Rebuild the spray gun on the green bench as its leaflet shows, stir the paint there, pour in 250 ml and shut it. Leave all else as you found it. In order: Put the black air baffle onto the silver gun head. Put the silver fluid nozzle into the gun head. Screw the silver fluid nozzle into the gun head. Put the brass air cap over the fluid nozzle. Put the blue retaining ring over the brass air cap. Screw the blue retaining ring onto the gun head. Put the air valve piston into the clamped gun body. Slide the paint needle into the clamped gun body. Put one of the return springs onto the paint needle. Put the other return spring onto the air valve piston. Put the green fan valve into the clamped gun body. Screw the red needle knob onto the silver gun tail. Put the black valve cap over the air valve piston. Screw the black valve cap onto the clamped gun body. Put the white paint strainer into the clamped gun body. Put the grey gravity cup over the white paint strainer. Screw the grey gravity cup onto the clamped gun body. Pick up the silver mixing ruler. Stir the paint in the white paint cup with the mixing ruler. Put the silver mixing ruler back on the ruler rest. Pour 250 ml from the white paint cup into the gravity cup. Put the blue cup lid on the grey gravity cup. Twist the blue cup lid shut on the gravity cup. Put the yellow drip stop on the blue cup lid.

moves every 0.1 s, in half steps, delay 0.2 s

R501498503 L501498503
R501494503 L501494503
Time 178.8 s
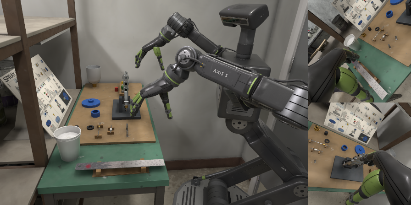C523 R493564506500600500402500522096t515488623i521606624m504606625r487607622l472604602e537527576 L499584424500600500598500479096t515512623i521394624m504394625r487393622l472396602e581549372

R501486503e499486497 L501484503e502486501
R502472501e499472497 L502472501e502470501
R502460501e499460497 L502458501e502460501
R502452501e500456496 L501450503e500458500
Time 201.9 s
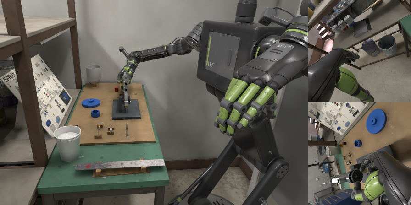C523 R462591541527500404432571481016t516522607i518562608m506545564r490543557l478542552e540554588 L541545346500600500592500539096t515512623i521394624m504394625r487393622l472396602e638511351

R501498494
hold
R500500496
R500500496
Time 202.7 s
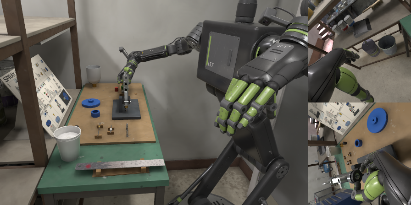C523 R462591540527500404432571481016t516522607i518562608m506545564r490543557l478542552e540554588 L541545346500600500592500539096t515512623i521394624m504394625r487393622l472396602e638511351

R501498494
hold
R499498497
hold
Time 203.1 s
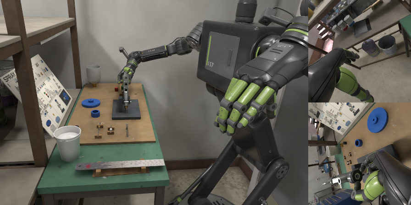C523 R462591539527500404432571481016t516522606i518562608m506545564r490543557l478542552e540554588 L541545346500600500592500539096t515512623i521394624m504394625r487393622l472396602e638511351

hold
hold
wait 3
R501500498
hold
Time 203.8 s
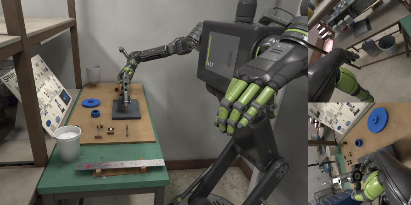C523 R462591539527500404432571481016t516522606i518562608m506545564r490543557l478542552e540554588 L541545346500600500592500539096t515512623i521394624m504394625r487393622l472396602e638511351

hold
hold
hold
hold
hold
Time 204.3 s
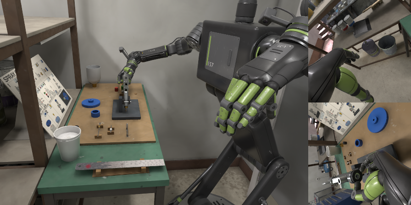C523 R462591539527500404432571481016t516522606i518562608m506545564r490543557l478542552e540554588 L541545346500600500592500539096t515512623i521394624m504394625r487393622l472396602e638511351

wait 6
Rt500502499
hold
hold
hold
hold
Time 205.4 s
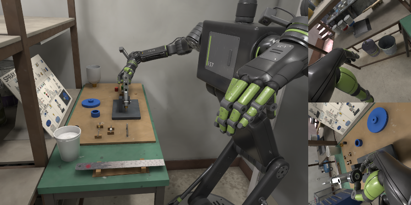C523 R463591539527500404432571481016t516522607i518562607m506545564r490543557l478542552e540554588 L541545346500600500592500539096t515512623i521394624m504394625r487393622l472396602e638511351

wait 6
Ri500498499
Rt500501500i500499500
Rt500498500i500502500
Rt499495500i500504500
Rt499494500i499511500m500499502r500499502l500499501
Rt500498500m500499505l500500503
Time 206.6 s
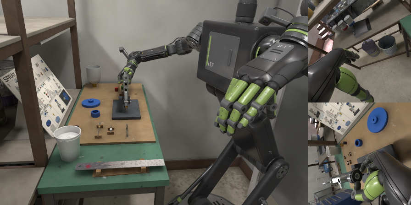C523 R463591539527500404432571481017t516522607i518563608m506545564r490543557l478542552e540554588 L541545346500600500592500539096t515512623i521394624m504394625r487393622l472396602e638511351

Rt501503500i499506500m500499507r500497504l500498505
Rm500500506r500497504l500499503
R498498508m500500505
R496498527r500500502l501500502
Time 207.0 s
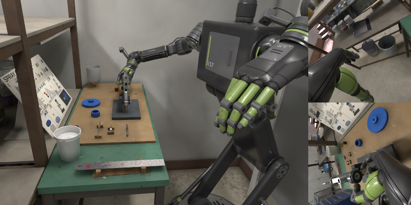C523 R463591539527500404432571481025t516518607i517573608m506544569r490541560l478541555e540554588 L541545346500600500592500539096t515512623i521394624m504394625r487393622l472396602e638511351

R494500544503500495500r500500502
R496504554508502484500m500500501
R499508551517504470500r500500502l500500501
R504514542525506459500r500501501
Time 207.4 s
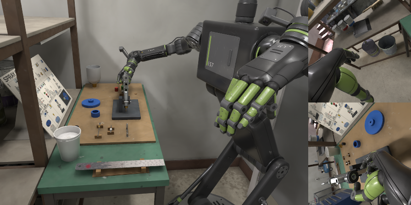C523 R462591544527501404433572482022t517521607i517573608m506544574r490539564l479540558e539553588 L541545346500600500592500539096t515512623i521394624m504394625r487393622l472396602e638511351

R504516533528510452500r500501501l500499501
R505516527531514451500r500501501
R503514521533514452500e482472500
R500510518534516454500
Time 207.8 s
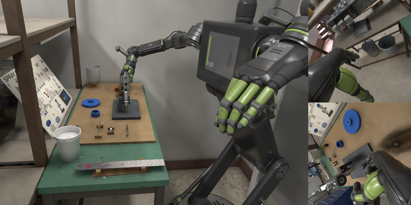C523 R462594554523509403455590498022t517521607i517573608m506544574r490540565l478539559e534544590 L541545346500600500592500539096t515512623i521394624m504394625r487393622l472396602e638511351

R496508518536520458500
R495508515538522459500
R493506514539522461500
R489506513540524464500
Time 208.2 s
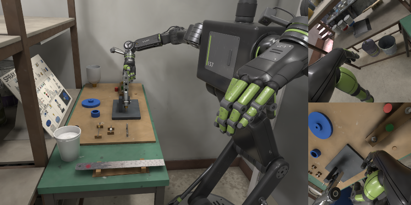C523 R462598559517524405485596522022t517521607i517573608m506544574r490540566l478539560e530539590 L541545346500600500592500539096t515512623i521394624m504394625r487393622l472396602e638511351

R488504514544526466500
R487504513545528468500
R486504511545528473500
R486506511546528476500
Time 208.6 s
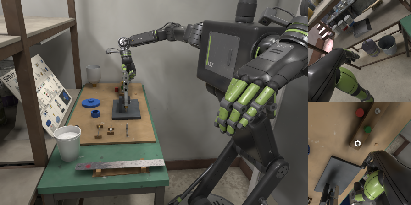C523 R460600563511548413518585549022t517521607i517573608m506544574r490540566l478539560e524534588 L541545346500600500592500539096t515512623i521394624m504394625r487393622l472396602e638511351

R486508511548530479500
R486510511549530482500
R487510509550530485500
R487514509551530487500
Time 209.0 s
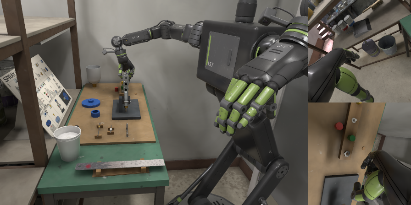C523 R456603567506576435548555569022t517521607i517573608m506544574r490540566l478539560e515531585 L541545346500600500592500539096t515512623i521394624m504394625r487393622l472396602e638511351

R488518510552528490500
R491522509552526494500
R496522509546524498500
R500522509538520501500
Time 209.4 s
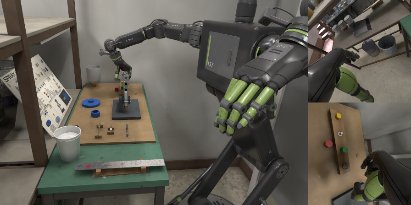C523 R453607570503594467567523571022t517521607i517573608m506544574r490540566l478539560e505530579 L541546346500600500592500539096t515512623i521394624m504394625r487393622l472396602e638511351

R506522510529514501500
R510520507520508501500
R510516507511506501500
hold
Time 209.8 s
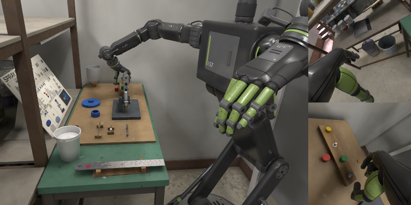C523 R453612573501600495577503564022t517521607i517573608m506544574r490540566l478539560e498531574 L541546346500600500592500539096t515512623i521394624m504394625r487393622l472396602e638511351

hold
hold
hold
hold
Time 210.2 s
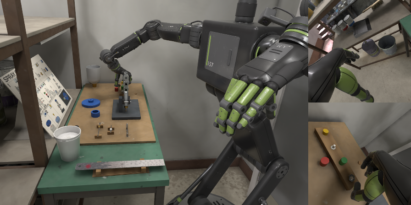C523 R454615575500600500579500562022t517521607i517573608m506544574r490540566l478539560e498531574 L541546346500600500592500539096t515512623i521394624m504394625r487393622l472396602e638511351

R503498499
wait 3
Rt500501500i500499500
R500504500t500504499i500496499m500500498r500500498l501501498
R500508500t500501500i500499500m500500499r499500500l501500500
R500508500t500503499i500497499m500500499r500500499l500500499
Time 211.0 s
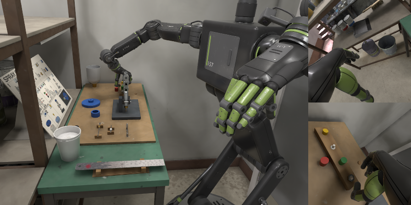C523 R454615574500600500579500562022t517521607i517573608m506544574r490540566l478539560e498531574 L541546346500600500592500539096t515512623i521394624m504394625r487393622l472396602e638511351

R500508500t500499500i500499500m500500501r500500501l500500501
R502508501t500502499i500497499m500500499r500500499l500500499
R502508501t500499500i500500501m500500501r500500501l500500501
R500506500t500502500i500498500m500500499r500500499l500500499
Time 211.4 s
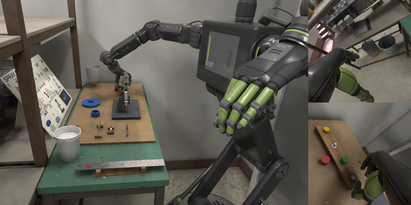C523 R454617575500600500579500562018t517524606i517570607m506544573r490540565l479539559e497532573 L541546346500600500592500539096t515512623i521394624m504394625r487393622l472396602e638511351

R500506500t500500501i500501501m500500501r500500501l500500501
R501508498m500500501
R501508498
R500508500
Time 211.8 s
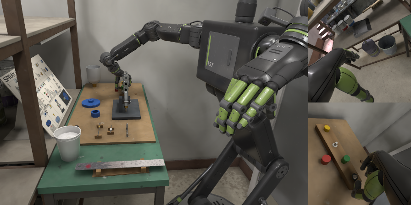C523 R454619575500600500579500562016t517525606i517569608m506543573r490540565l478539559e496532573 L541546346500600500592500539096t515512623i521394624m504394625r487393622l472396602e638511351

R502508501
R500508500
R500508500
R501508498
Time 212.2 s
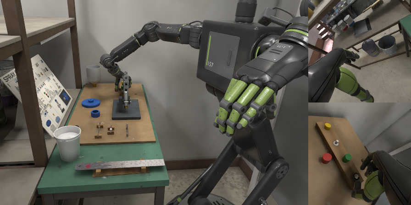C523 R454621575500600500579500562017t517524607i517570608m506543574r490540566l478539560e495533572 L541546346500600500592500539096t515512623i521394624m504394625r487393622l472396602e638511351

R503508499
R502508501
R502506501
R500504500
